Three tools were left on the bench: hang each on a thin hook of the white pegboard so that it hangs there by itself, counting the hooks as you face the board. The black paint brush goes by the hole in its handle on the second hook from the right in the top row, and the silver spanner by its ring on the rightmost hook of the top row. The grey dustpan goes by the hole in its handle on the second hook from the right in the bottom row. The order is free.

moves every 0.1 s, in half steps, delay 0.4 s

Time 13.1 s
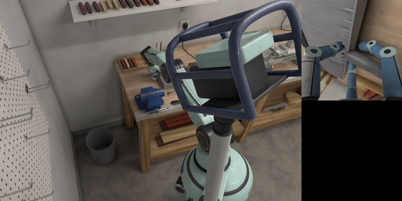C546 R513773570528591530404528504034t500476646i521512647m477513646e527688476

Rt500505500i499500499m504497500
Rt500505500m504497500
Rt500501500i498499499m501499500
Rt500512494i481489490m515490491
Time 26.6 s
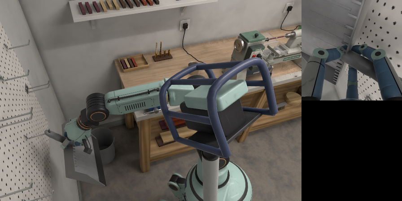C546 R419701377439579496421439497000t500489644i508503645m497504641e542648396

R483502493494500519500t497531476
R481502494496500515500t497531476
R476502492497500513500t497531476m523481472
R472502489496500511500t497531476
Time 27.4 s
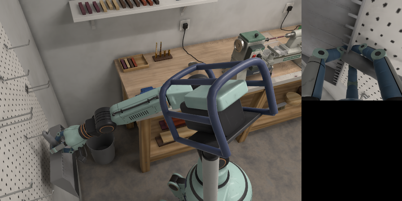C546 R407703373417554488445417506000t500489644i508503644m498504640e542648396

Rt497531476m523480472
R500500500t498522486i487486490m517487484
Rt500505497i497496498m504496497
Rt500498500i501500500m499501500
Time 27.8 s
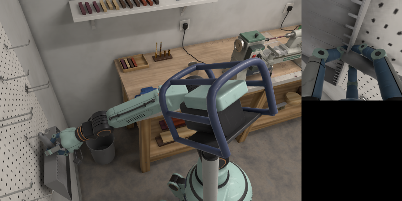C546 R404703372415550487448415507000t500489644i508503644m498504640e539649395

Rt500497500i503502500m497501500
Rt500494500i507505500m493504501
Rt500478501i520514501m477512504
Rt500473501i522514501m473514505
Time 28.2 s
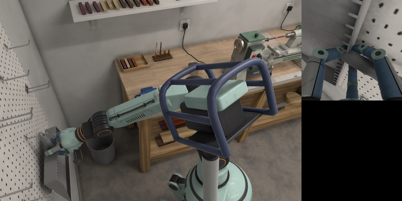C546 R404703372415550487448415507002t500487644i509503645m497504641e539649395

Rt500483501i517511501
Rm489505502
Rm495502501
hold
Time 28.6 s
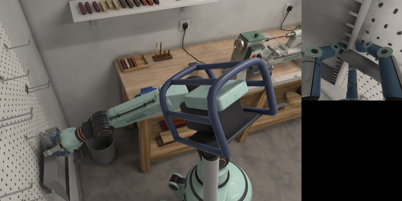C546 R404703372415550487449415507031t500473646i521511646m484511644e539649395

hold
R518496505
R538490506
R557486508
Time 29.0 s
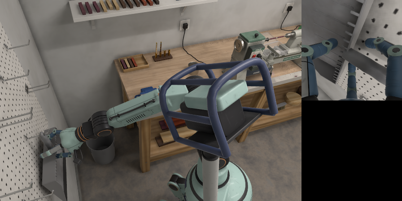C546 R404703372415550487449415507060t500461646i533518646m468519646e539649395

R568486511
R577486525496504497500
R582490540494508492500
R576498560490512485500
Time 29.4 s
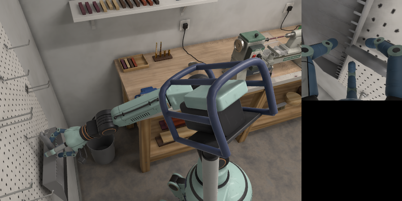C546 R409702373415550487449414507060t500461646i533519646m467519646e543647396

R567504577488516479500
R552510588487520478500
R546514593486522476500
R543516597485522474500
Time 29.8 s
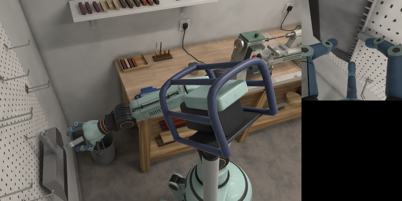C546 R426699380416553489446417512060t500461646i533519646m467519646e559644399

R541516598485522474500
R540516599486522476500
R540516596486522476500
R541518598485522474500
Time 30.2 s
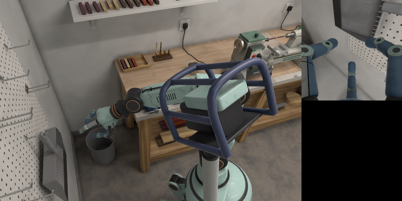C546 R438702398424565494437428529060t500461646i533519646m467519646e570644398

R542518600485522474500
R540518599486522476500
R541516598486524476500
R543518597486522476500
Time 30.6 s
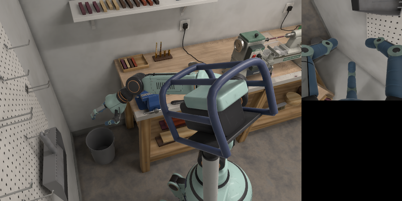C546 R448706419436577496431445547060t500461646i533519646m467519646e569643394

R547520595486522476500
R553522590489520478500
R564522585492520479500
R573524576494518483500
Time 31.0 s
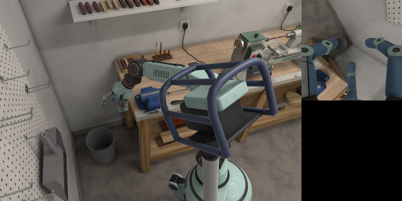C546 R457709440450586496432463563060t500461646i533519646m467519646e561644394

R576526569497516486500
R583528564498514487500
R584528561498514487500
R583528560500514487500
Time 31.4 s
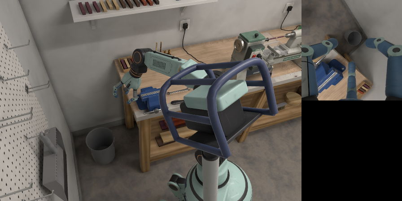C546 R470714458462593495437479575060t500461646i533519646m467519646e553645399

R584528561500512487500
R584526561498512487500
R585528561498514487500
R585528559501514488500
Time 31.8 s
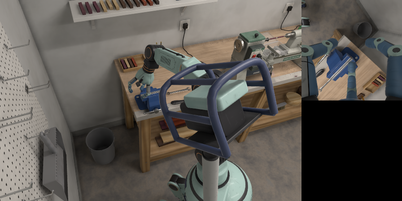C546 R488720471470595496444485582060t500461646i533519646m467519646e552646401

R585528561501514488500
R584526561500514487500
R584528561500512487500
R585530561498512487500
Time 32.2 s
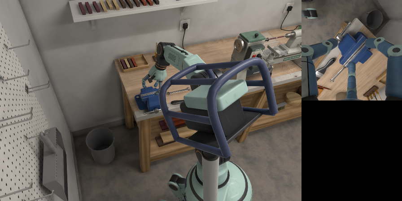C546 R506726484477597498451491587060t500461646i533519646m467519646e551647406

R585528561498514487500
R582532558501514488500
R578540555501512488500
R568558547501512488500
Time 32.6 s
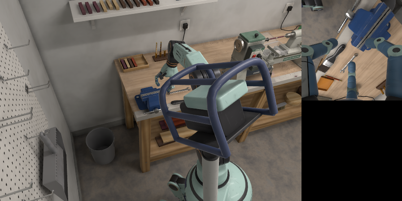C546 R524731497485599499459495591060t500461646i533519646m467519646e550649414

R556576537499512489500
R536590523501508493500
R521594512502506495500
R512584505502506495500
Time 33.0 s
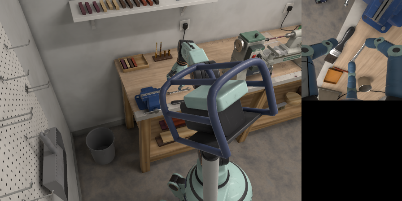C546 R542739509493600499468499595060t500461646i533519646m467519646e552652425

R506572504
R504558500501502497500
R503542501501502497500
R501522502
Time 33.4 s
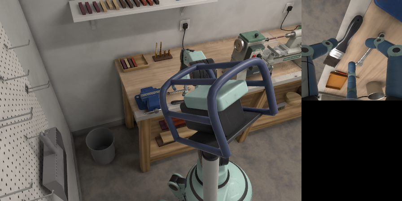C546 R549758514498600499474500596060t500461646i533519646m467519646e552657436

R500508500
hold
hold
hold
